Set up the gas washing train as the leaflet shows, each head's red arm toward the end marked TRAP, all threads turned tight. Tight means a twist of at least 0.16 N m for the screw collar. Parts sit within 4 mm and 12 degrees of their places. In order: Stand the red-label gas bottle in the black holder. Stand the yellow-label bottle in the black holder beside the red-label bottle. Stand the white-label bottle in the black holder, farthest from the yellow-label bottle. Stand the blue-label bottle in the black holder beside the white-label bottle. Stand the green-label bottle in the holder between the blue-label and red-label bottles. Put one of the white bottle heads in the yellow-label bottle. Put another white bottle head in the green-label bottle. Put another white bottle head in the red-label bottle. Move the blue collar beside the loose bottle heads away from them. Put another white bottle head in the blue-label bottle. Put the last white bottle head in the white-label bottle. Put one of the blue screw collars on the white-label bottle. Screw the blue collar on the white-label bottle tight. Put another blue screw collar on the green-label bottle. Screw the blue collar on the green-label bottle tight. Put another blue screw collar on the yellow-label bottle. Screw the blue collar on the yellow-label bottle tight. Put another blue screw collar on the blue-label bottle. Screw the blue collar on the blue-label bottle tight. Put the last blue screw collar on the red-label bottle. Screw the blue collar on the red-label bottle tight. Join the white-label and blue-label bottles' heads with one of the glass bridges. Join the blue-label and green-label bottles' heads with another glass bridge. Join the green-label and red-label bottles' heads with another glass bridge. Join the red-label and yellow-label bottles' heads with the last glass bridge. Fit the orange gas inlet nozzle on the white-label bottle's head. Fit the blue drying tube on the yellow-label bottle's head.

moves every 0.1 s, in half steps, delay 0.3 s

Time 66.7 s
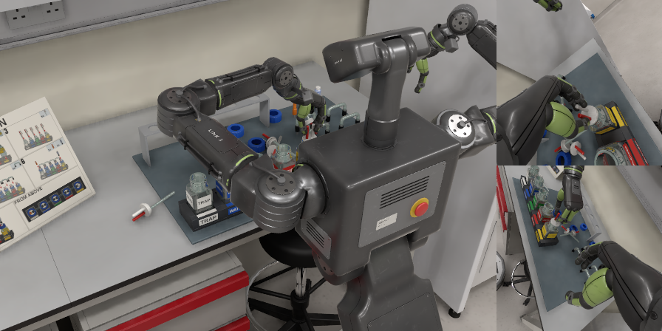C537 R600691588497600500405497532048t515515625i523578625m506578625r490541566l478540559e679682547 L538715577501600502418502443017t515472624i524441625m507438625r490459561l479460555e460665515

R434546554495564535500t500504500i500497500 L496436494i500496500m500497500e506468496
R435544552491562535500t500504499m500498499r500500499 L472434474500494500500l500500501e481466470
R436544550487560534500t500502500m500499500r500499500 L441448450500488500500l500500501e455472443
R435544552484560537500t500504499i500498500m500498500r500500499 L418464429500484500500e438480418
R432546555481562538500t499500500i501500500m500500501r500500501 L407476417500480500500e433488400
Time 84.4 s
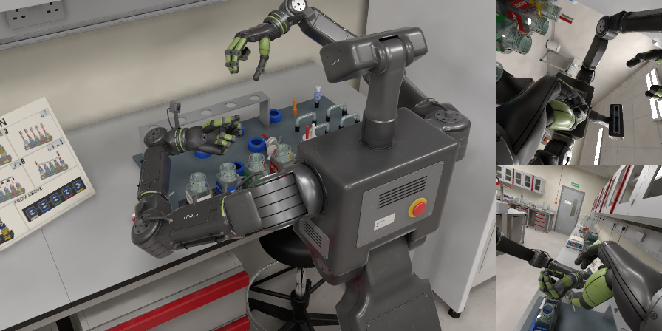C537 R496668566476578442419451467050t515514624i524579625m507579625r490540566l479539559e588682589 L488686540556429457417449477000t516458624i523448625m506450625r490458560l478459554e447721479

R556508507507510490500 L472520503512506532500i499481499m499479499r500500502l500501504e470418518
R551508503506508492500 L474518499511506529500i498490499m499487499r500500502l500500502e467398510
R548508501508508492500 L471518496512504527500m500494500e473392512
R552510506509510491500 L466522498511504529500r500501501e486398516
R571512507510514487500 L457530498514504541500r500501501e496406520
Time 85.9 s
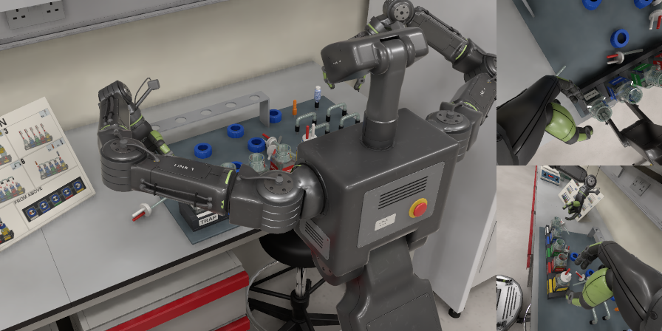C537 R562683576491598481400491502050t515514624i524579625m507579625r490540566l479539559e651678578 L447720540568553449522419445052t515487624i524420625m506419625r490460566l479461559e436673479

R590520509515520491500 L442554494534482561500
R559512504511514494500 L456558496528486545500
R523504502 L477566498517490525500
R504500502 L491554500509494510500
L498524499
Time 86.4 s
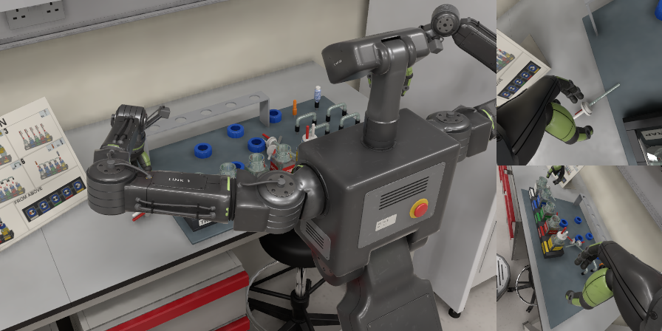C537 R591689580499600498403499524050t515514624i524579625m507579625r490540566l479539559e675677553 L428736540529593477568464436052t515487624i524420625m506419625r490460566l479461559e433672460

L503504499502500501500
L503498497
hold
hold
L503512497
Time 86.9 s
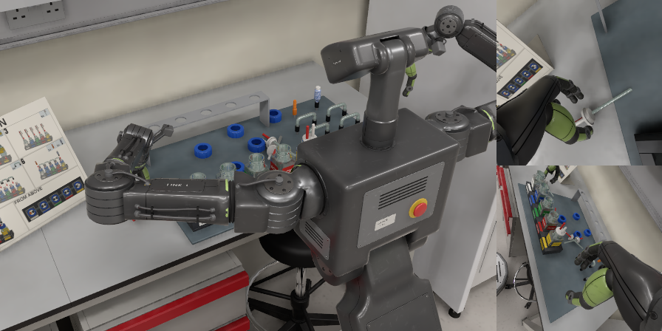C537 R592690581499600500403500525050t515514624i524579625m507579625r490540566l479539559e677677550 L425745540522596484573472437052t515487624i524420625m506419625r490460566l479461559e433676457

L506526496498498499500e500500504
L510534493
L510528493
L507516494
hold
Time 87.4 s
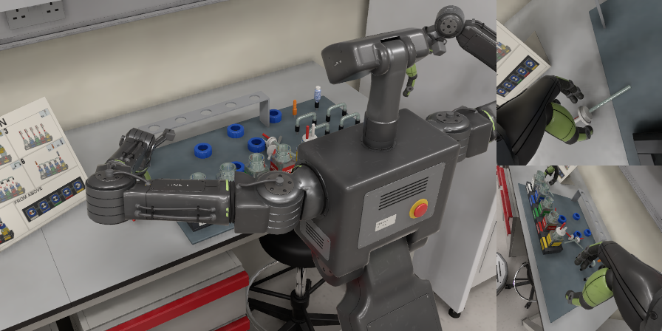C537 R592690581499600500403500525050t515514624i524579625m507579625r490540566l479539559e677677550 L426749540523596483573472438052t515487624i524420625m506419625r490460566l479461559e433677458

L501500498
L501498498
Lt500495500i500505500m500505500
hold
L501498498t500495500i500505500m500505500
Lt500496500i500505500m500505500
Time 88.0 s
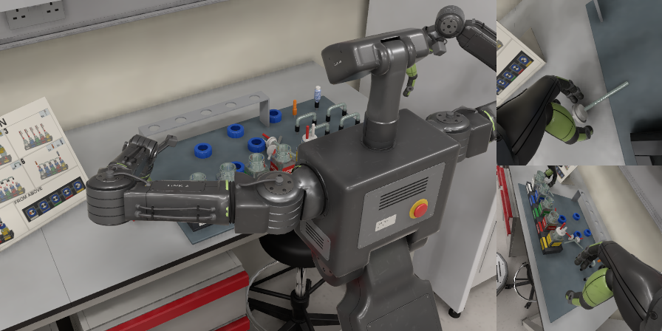C537 R593690581499600500403499525050t515514624i524579625m507579625r490540566l479539559e677677550 L427753539523596483573472438052t515487624i524420625m506419625r490460566l479461559e433678458

Lt500496500i500505500m500505500
Lt500496500i500505500m500505500
Lt500496500i500505500m500505500
Lt500501500i500505500m500499500
Li500505500m500498500
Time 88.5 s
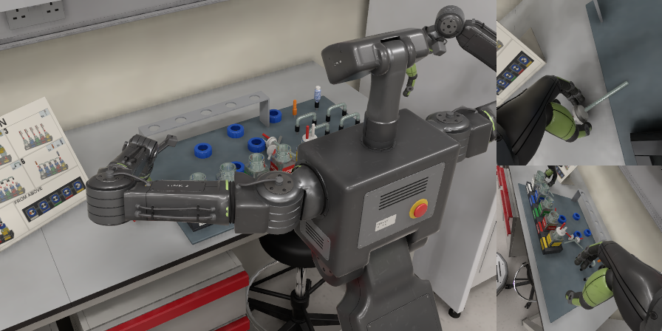C537 R593690581499600500403500525050t515514624i524579625m507579625r490540566l479539559e677677550 L427753539522596483573472438038t515480624i524428625m506427625r490460566l479461559e433678458

Li500505500
Li500505500
Li500505500
Li500505500
Li500505500
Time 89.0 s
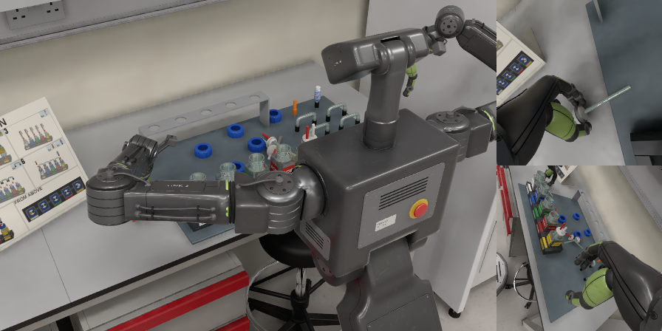C537 R593690581499600500403500525050t515514624i524579625m507579625r490540566l479539559e677677550 L427753539523596483573472438034t515480624i524435625m506428625r490460566l479461559e433678458

Li500505500
Li500506500
Li500506500
Lt500497500i500501500m500502500
Lt500492499i499502498m500504499r500500499l500499499
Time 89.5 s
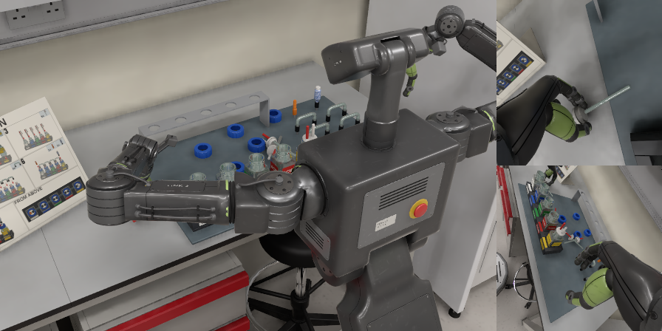C537 R593690581499600500403500525050t515514624i524579625m507579625r490540566l479539559e677677550 L427753539523596483573472438030t515481624i524443626m506427625r490460566l479461559e433678458

Lt501490499i499503498m500505499r500500497l501500498
L501492498t501490499m500505499l501500497
L501460498r500500497l501500497
L502424501502502501500i500503499m499507498r500500497
L518396508508510508500i500503500m499508498r500500497l500500498
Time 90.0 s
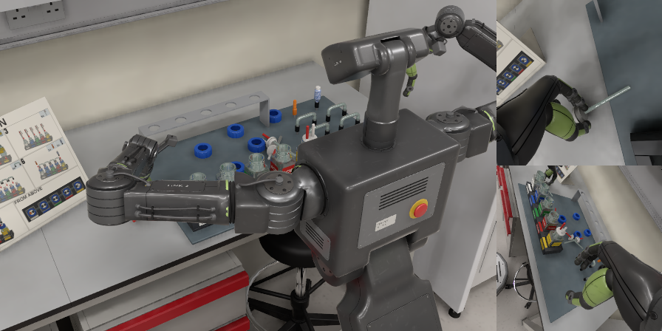C537 R593690581499600500403500525050t515514624i524579625m507579625r490540566l479539559e677677550 L427753539523596483573472438023t515477624i523448624m507429625r490460565l479461558e433678458

L540388518513522515500t499492499m500509498r500500497l500500498e503468484
L571406532521538527500e502472490
L595432542529550539500t499491498r500499497l500499498e502480501
L605450549528556545500
L607456550522558549500
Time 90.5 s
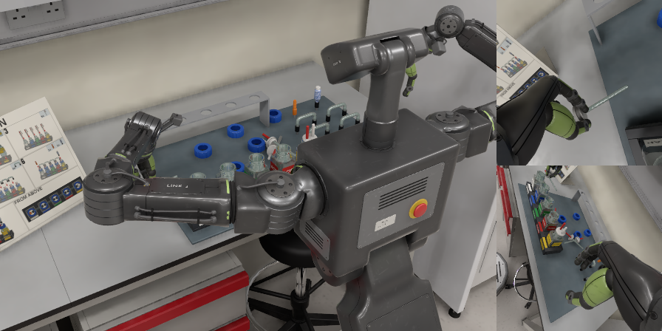C537 R592690580499600500403500525050t515514624i524579625m507579625r490540566l479539559e677677550 L431732541516598487569480430020t516476625i523451624m506429626r490460560l479461554e433672454

L605458549517558551500m500507497r499499499l500499499
L606458547513556554500
L604460546507552558500e521462597
L603460548504550561500t499492498m499508498r500499499l500499499e537450610
L601460549498548563500e552448615
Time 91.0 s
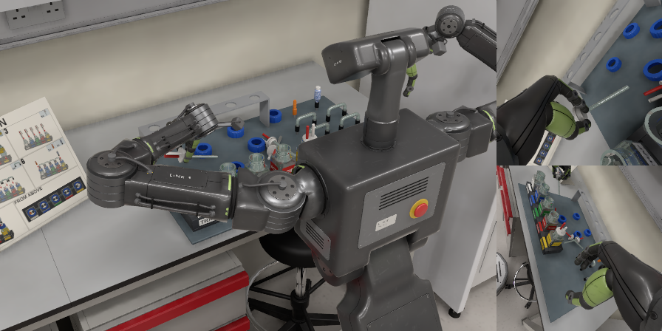C537 R593690581499600500403500525050t515514624i524579625m507579625r490540566l479539559e677677550 L457717556471595512524519405020t516475625i523452624m507429626r490459557l479460552e434668463

L602462547492544567500e570444618
L599462548492538568500e591438617
L597462547489534569500e606434606
L588464543487526564500e610442588
R493496497500502500500 L572472534489518554500e598458565
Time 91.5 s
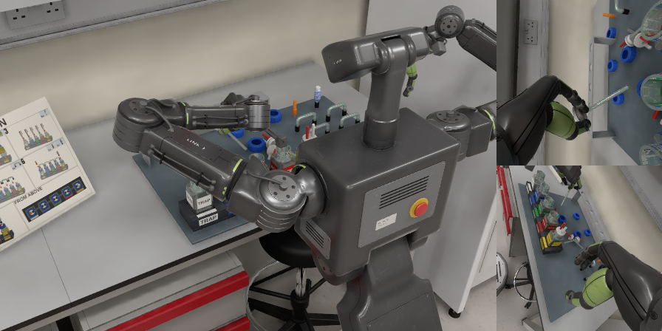C537 R593690581499600500403500525050t515514624i524579625m507579625r490540566l479539559e677677550 L483706571433566535467516407020t515475624i523452624m506429626r490458556l478458551e446655492

R463492499497508497500 L540484518493510532500
R429488502495516496500 L510494502
R396486507492524494500
R379484507491528491500e385490615
R376482509491530491500
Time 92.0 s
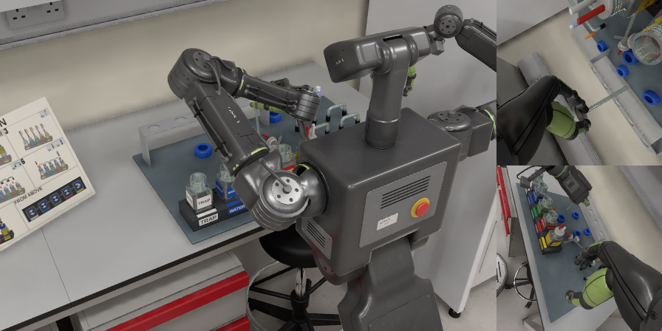C537 R590689581500600499404501528050t515514624i524579625m507579625r490540566l479539559e675677554 L505697582416530545448482416020t516475624i523452624m506429626r490458556l478458551e470642513

R379482507491530491500
R381482506491530490500 Lt498492498i500499500m500509497r500499499
R379482507493530490500
R377482507493530490500
R376482509494530489500e368454512
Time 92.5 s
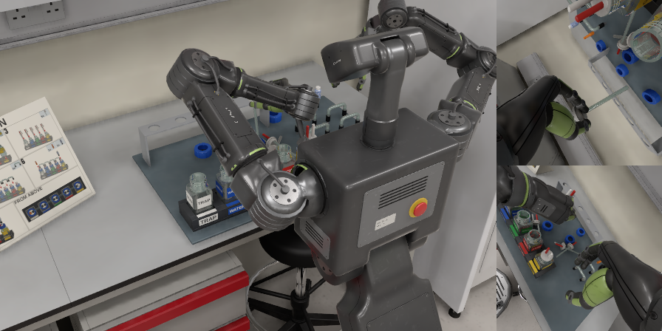C537 R559686584506599488414511550050t515514624i524579625m507579625r490540566l479539559e643673583 L503697582416530546448483416020t516475624i523452624m506429626r490458556l478458551e470642513

R376482509494528489500 L499498497
R378484509494528489500
R378486509493530486500e369444464
R383488507495528487500e378438448
R413506499497520492500e412462457
